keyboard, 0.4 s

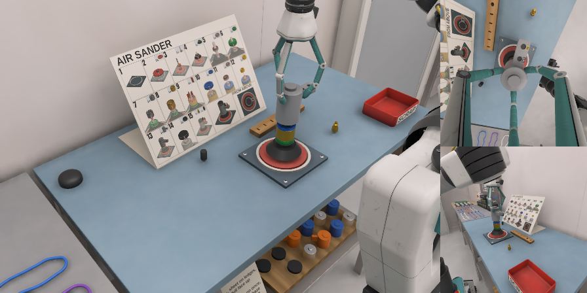R 161 503 840, 0 100 0, 45 0 -89, 53, tips 0 -32 199, 29 17 199, -29 17 199. Base. Camera 705, -1 62 79, 100 1 0

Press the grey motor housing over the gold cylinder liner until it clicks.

> f14 q1 l2 x15
